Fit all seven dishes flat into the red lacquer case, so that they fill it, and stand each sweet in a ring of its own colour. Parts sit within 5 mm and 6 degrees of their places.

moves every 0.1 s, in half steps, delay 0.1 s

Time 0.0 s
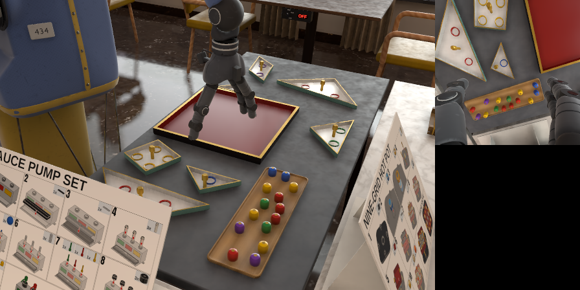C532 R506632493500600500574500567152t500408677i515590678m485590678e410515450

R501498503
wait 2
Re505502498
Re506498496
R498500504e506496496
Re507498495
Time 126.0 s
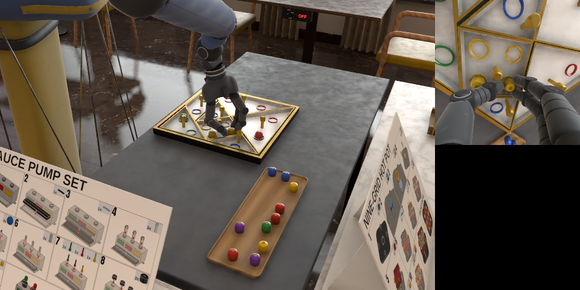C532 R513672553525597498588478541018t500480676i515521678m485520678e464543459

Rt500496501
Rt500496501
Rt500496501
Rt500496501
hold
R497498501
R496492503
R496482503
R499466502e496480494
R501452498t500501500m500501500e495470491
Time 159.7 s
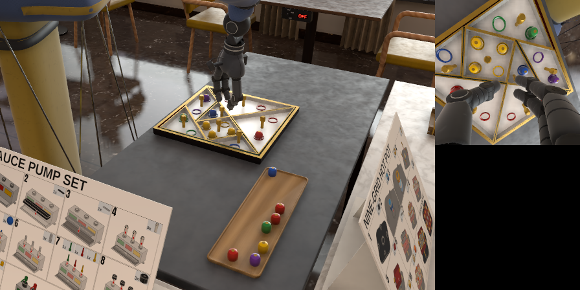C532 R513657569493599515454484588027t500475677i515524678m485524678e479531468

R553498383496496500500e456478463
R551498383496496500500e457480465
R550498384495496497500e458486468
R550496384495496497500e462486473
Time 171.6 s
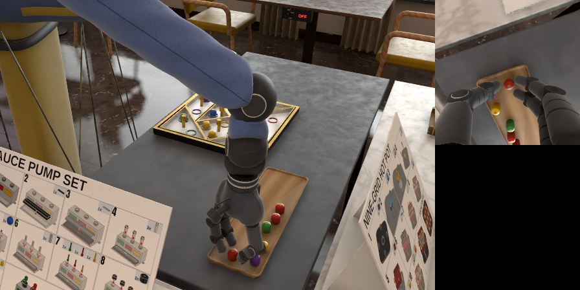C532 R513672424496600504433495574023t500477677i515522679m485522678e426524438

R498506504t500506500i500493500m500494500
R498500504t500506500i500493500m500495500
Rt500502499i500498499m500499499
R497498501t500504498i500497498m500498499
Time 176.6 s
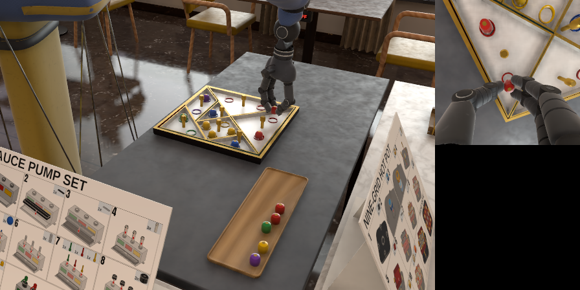C532 R551666577497600504437495578012t500482677i515516678m485517678e501531493

R494510499
R496518500
R497520501
R497518501
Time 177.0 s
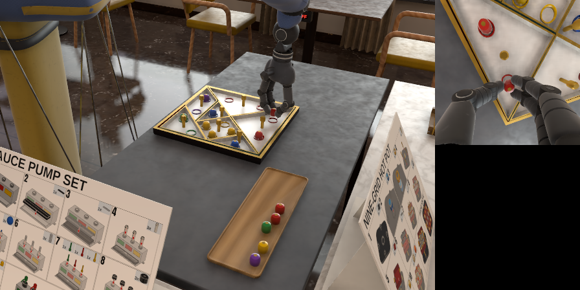C532 R551668576497600504437495578012t500482677i515516678m485517678e501532493

R497516501
R499510502500502500500
R498506504t500506498i500495498m500495498
Rt500502499i500498499m500498499
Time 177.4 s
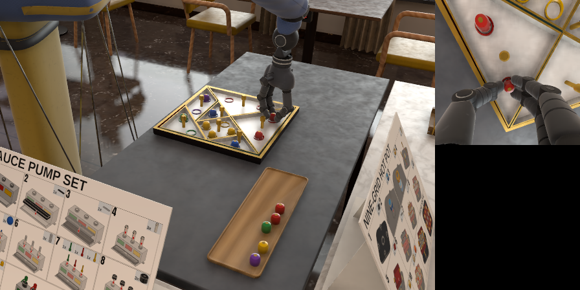C532 R551672576497600504437495578012t500482677i515516678m485517678e501535494

Rt500499500i500501500m500501500
Rt500498500i500503500m500502500
Rt500497500i500504500m500504500
Rt500496500i500505500m500505500
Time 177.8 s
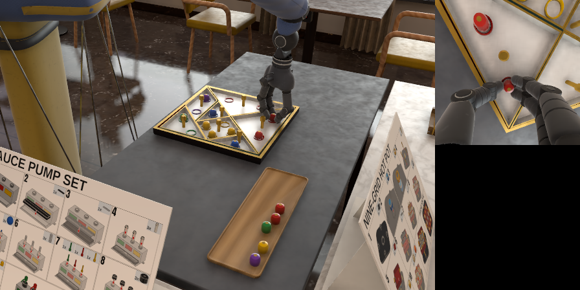C532 R551672576497600504438495578015t500480677i515517678m485518678e501535494

Rm500503500
Ri500503500
Ri500501500
hold
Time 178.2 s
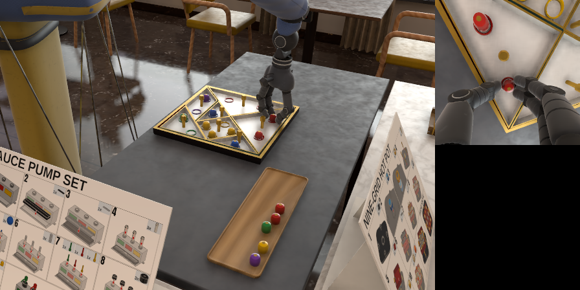C532 R551672576497600504438495578023t500476677i515522678m485522678e501535494

hold
R497490501
R497480501
R499462502
R499446497e496468489
R494436471500510500500e482462469
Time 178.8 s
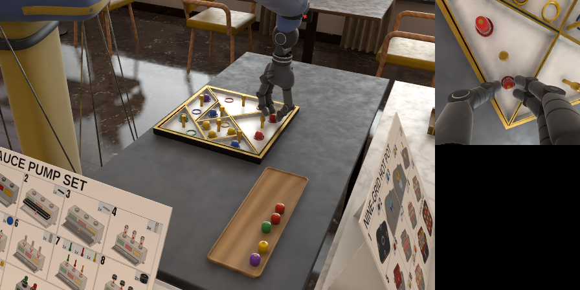C532 R551669576497600504438495578023t500476677i515522678m485522678e500533493

R489438441500524500500
R486458420500544500500
R485482408499558502500t500498500i500502500m500502500
R484496405499564502500e439510434
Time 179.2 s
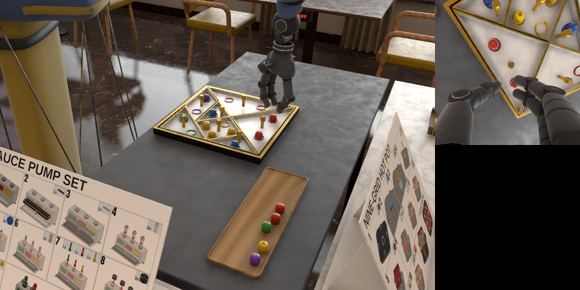C532 R549657566498600505452495588023t500476677i515522678m485522678e493526482

R485498408500562500500e436504435
R483498407500564500500e436506440
R483498407500564500500e436510444
R484496405500564500500e438506449
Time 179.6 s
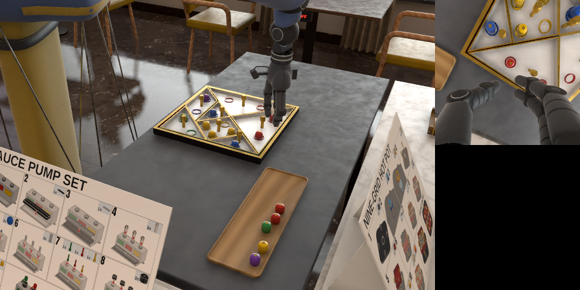C532 R546657545500600505497495600027t500475677i515524678m485524678e479528468

R484498405500564500500
R484496405500564500500
R484498405500564500500
R486496406498562499500
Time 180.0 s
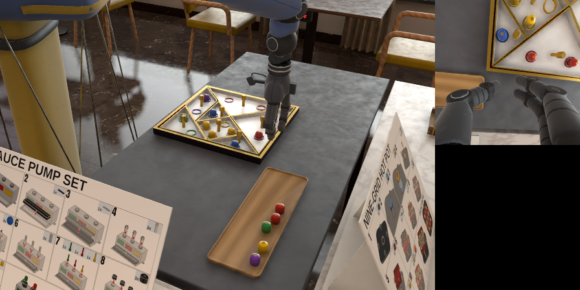C532 R543657525502600505543494590027t500475677i515524678m485524678e465528457

R485496408497562501500e447498467
R483496407500564500500e450498471
R485496408500564500500e447502472
R484496405498564499500e446504473
